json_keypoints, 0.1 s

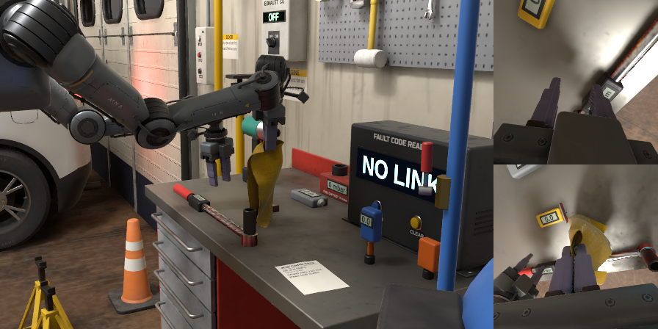R 643 -168 223, 14 19 -97, -31 -92 -23, 6. L 616 34 88, 10 2 -99, -98 -16 -10, 42. Base. Camera -269 -1281 493, 58 78 -22, 80 -60 0
{"right": {"points": [625.7, -190.8, 339.7, 646.7, -155.3, 226.2, 638.6, -179.8, 220.2]}, "left": {"points": [603.4, 32.2, 207.7, 585.2, 29.4, 85.1, 646.0, 39.3, 91.5]}, "base": [0.0, 0.0, 0.000]}

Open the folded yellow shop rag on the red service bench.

{"right": {"points": [624.4, -173.8, 354.6, 643.2, -136.5, 241.6, 640.0, -155.5, 236.6]}, "left": {"points": [603.2, 32.3, 207.4, 584.9, 29.4, 84.9, 645.8, 39.4, 91.2]}, "base": [-0.1, -0.1, 0.000]}
